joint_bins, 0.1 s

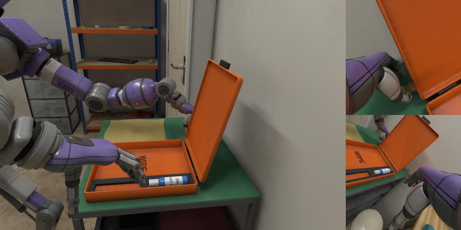R joints 95 64 -54 102 87 -58 -14, 570 -239 162, 17 4 -99, 69 71 15, 96, tips 15 -12 123, 21 106 124, 4 106 125, -13 107 122. L joints 78 18 -15 65 25 -64 21, 726 218 36, 13 -24 -96, -98 -18 -9, 40, tips 15 -19 125, 24 -73 126, 6 -73 126, -10 -40 66. Torso joints 368. Base. Camera 725 -522 448, -12 91 -40, 99 14 2

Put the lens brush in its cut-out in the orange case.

128 128 128 128 128 128 128 255 128 128 128 128 128 128 128 128 128 128 128 128 127 127 128 126 128 131 127 80 128 126 128 128 130 128 128 130 128 128 128 128 128 128 128 128
